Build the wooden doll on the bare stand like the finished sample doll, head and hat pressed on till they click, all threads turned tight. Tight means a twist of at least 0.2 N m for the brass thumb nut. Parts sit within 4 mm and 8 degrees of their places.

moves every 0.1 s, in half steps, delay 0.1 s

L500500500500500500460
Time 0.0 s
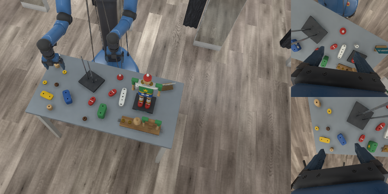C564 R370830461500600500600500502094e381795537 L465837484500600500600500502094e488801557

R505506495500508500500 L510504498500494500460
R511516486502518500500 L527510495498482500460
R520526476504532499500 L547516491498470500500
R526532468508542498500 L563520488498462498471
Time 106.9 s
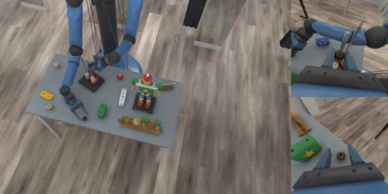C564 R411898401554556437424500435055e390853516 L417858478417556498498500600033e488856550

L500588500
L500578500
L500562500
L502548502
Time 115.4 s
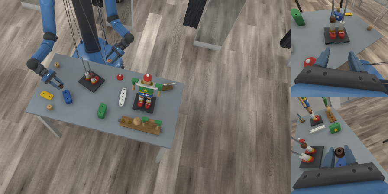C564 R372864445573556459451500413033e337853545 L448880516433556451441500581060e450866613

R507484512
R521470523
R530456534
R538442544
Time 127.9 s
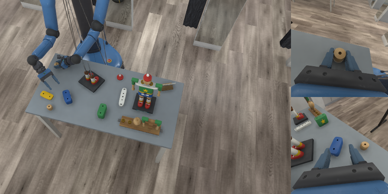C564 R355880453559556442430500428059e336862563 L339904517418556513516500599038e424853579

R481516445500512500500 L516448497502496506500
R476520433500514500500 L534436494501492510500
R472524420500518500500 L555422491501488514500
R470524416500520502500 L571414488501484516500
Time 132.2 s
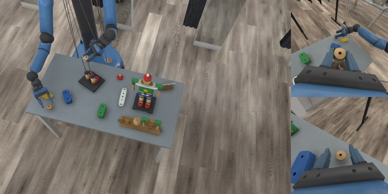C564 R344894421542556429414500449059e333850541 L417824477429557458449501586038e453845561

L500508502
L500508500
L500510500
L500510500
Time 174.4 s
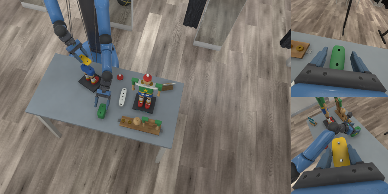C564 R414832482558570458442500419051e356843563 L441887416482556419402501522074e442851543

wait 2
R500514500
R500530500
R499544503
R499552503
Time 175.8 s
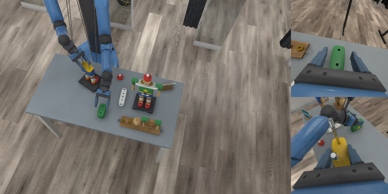C564 R414854482558570458442500419051e352851572 L441887416482556419402501522074e442851543

hold
hold
L501516502501500502500
L501532502
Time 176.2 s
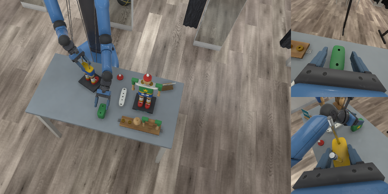C564 R414854482558570458442500419051e352851572 L441888416482556419402500522074e442851543

L500540500
L500542500
L501540502
L501532502
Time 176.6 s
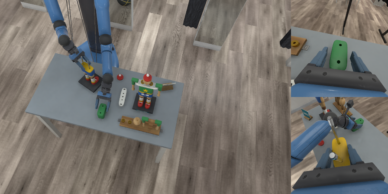C564 R414854482558570458442500419051e352851572 L441897416482556419402500522074e443850541

L500522500
L500514500
hold
hold
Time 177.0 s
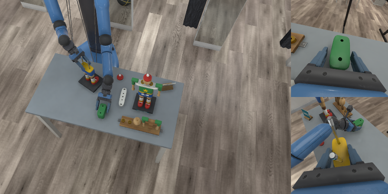C564 R414854482558570458442500419051e352851572 L441901416482556419402500522074e443849541

L500500500500500500460
L498500501500500500460
L500498500500500500460
L500498500500500500460
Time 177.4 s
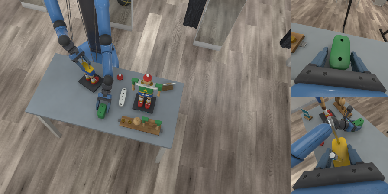C564 R414854482558570458442500419051e352851572 L441901416482556419402500522057e443849541

L500498500500500500460
L500500500500500500490
L500500500500500500490
L500500500500500500490
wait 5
R500500500500498500510 L500486500
R500500500500498500509 L496468502
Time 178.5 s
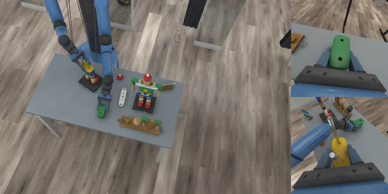C564 R414854482558570458442500419051e352851572 L441901416482556419402500522054e443849540

L488448508500506500500
L476438516500512500500
L461426525500520500500
L446416535500526500500
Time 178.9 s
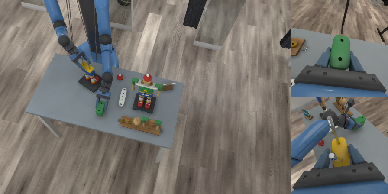C564 R414855482559570459443500418060e352851571 L438892418478557421403500526054e442852544

L436410542500530500500
R499496503 L430408545500530500500
R493490508 L429408545498528501500
R484480512 L427406542498526501500
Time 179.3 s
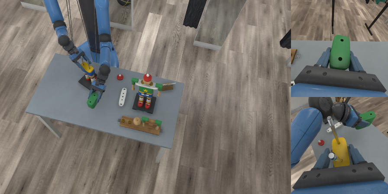C564 R414854482559570459443500418060e352851572 L423871427461557428412500547054e440854548

R474470519 L424406536498522501500
R467464525 L423408533499518503500
R462468527 L418410528501516502500
R456478528 L414414524500514500500
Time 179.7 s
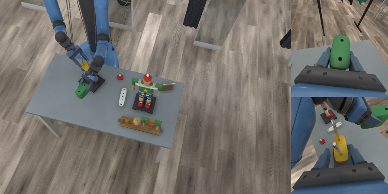C564 R409848486559570459443500418060e350852572 L409853434451556433419500559054e437853546

R441496530499500498500 L411416518498510501500
R426510531497502495500 L408420516498510501500
R412520529497502493500 L407424514498512501500
R399524524495502494500 L406428512498512501500
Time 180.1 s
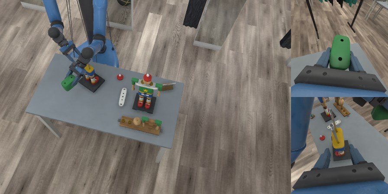C564 R393847493560567457442500419060e341858581 L387833439445556438426500567054e428847538

R391524517496504495500 L416438509501510502500
R389522509497506495500 L428448508501510502500
R389520505497506495500 L444460507498510501500
R389520505496504495500 L458470505498506501500
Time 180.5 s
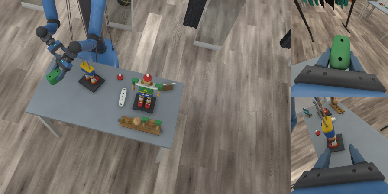C564 R369853496562563453439500421060e331862590 L370821441440556443431500573054e420840532

R389520505495504494500 L477482502
R393520505495504494500 L494492501500502500500
R404518504496504495500
R419516503496504497500
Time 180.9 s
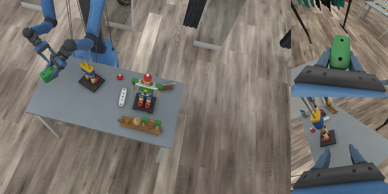C564 R345857497563558449437500423060e325863594 L365818441439556444433500574054e418839531

R437512503
R453508503499502498500 L501498502
R474504501
hold
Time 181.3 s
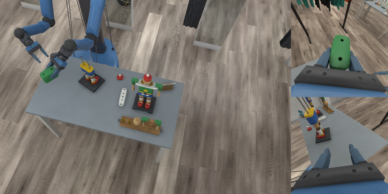C564 R332860498563556447435500424060e322863595 L365818441438556444433500574054e418839531

hold
hold
hold
hold
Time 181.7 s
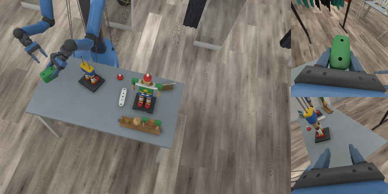C564 R332860498563556447435500424060e322863595 L365818441438556444433500574054e418839531

B499502499
B498505497
B496509495
R503498501 B495513493
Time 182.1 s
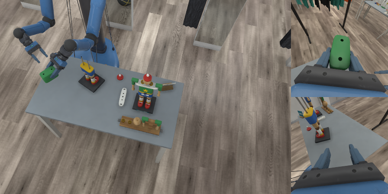C564 R333860498563556446435500424060e324863596 L365818442438556445434500575054e420839531

B494517491
B493521489
B491524486
B489527484
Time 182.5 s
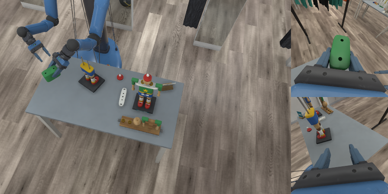C564 R338860501561556444432500427060e332863599 L369818444436556447436500577054e426839531

B488530483
B488533482
B487536480
B485540478
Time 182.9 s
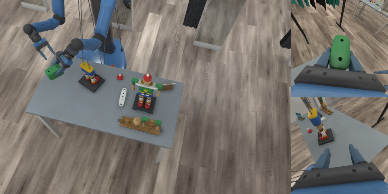C564 R346860506558556441428500431060e346863604 L374818447433556451441500580054e436839531

B484543476
B484545474
B483546473
B482549473
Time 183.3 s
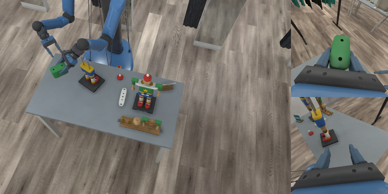C564 R357860511553556437424500436060e360863608 L380818450430556455446500584054e445839530

B481551472
B481552471
B481554470
B480555469
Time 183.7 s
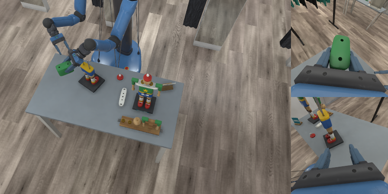C564 R373860517547556432417500443060e389863614 L390818454426556463455500589054e465839527

B480556468
B480557468
B480557468
B479557468
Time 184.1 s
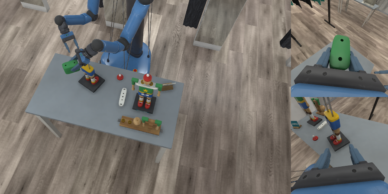C564 R389860522540556428412500452060e414863616 L400818457423556470464500593054e481839522

B479557468
B479557468
B480557468
B480556468
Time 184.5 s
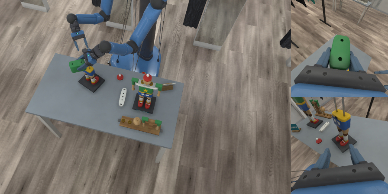C564 R403860525533556424408500460060e433863616 L409818459420556477472500596054e493839517

B480555469
B481553470
B481551471
B482550472
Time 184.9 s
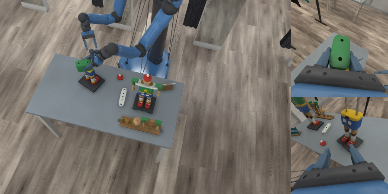C564 R421860526525556421405500470060e464863614 L419818461418556485482500598054e511839508

B482548473
B483546474
B484543476
B485541477
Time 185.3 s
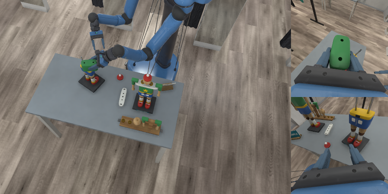C564 R435860526519556420403500477060e484863610 L428818461417556492490500600054e523839501

B486538479
B487535480
B488532482
B489529484
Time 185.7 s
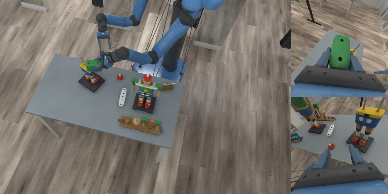C564 R445860525514556419401500483060e500863606 L434818460417556497497500600054e532839495

B490526486
B492522487
B493518489
B494514492
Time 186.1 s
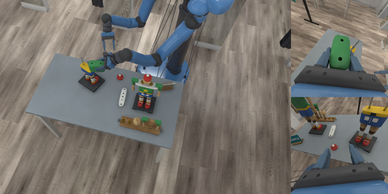C564 R452859524510556418401500487060e510863603 L438818460417556501501500600054e537839490

B496511494
B497508496
hold
hold
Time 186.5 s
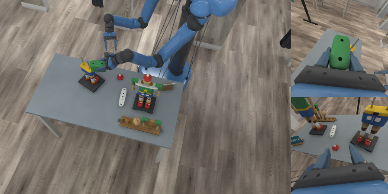C564 R454860523509556418401500489060e513863601 L440818460417556502502500600054e540839489

hold
hold
hold
hold
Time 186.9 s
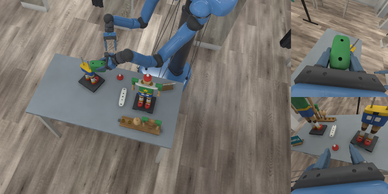C564 R454860524510556418401500489060e513863601 L439818460417556501502500600054e539839489

R503500497 L501498503500502500500
R507508481500502500500 L494494515500510500500
R513518462 L486490531499520502500
R519526441502504501500 L480486546499532502500
